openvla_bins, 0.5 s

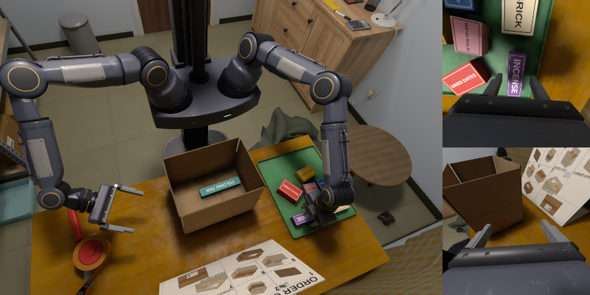R -275 203 752, 87 31 38, -7 85 -53, 108. L 332 256 891, -6 52 85, 34 81 -47, 60. Base. Camera 918, 7 -52 -85

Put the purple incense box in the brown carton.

128 128 128 128 128 128 250 127 135 139 128 128 128 139 128 128 128
